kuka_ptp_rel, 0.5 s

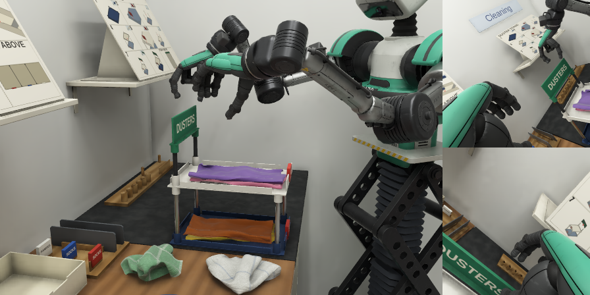R joints 69 23 -44 94 21 -107 56, 592 -153 388, 12 -6 -99, 91 -39 14, 50, tips 15 15 124, 24 79 125, 6 80 126, -10 41 66, -21 39 59. L joints 68 27 -5 54 87 -95 -58, 612 248 428, 19 -51 -84, -31 78 -54, 50, tips 15 -14 124, 21 -79 126, 4 -79 126, -13 -80 122, -28 -82 110. Torso joints 349. Base. Camera 851 1074 556, -27 -93 -25, -96 28 0

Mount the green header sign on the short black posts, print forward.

R: PTP_REL {A1 -10.28, A2 17.17, A3 11.37, A4 12.42, A5 16.48, A6 9.25, A7 -15.53}
R: GRIP(67.2)
R: SET_thumb({thumb_x -0.2, thumb_y -4.3, thumb_z 0.1})
R: SET_index({index_x 0.0, index_y 4.2, index_z 0.1})
R: SET_middle({middle_x 0.1, middle_y 3.3, middle_z 0.0})
L: GRIP(67.5)
L: SET_thumb({thumb_x -0.2, thumb_y 4.6, thumb_z 0.1})
L: SET_index({index_x 0.1, index_y -4.6, index_z 0.0})
L: SET_middle({middle_x -0.1, middle_y -4.6, middle_z 0.0})
L: SET_ring({ring_x -0.1, ring_y -4.6, ring_z 0.1})
L: SET_little({little_x -0.2, little_y -4.8, little_z -1.0})
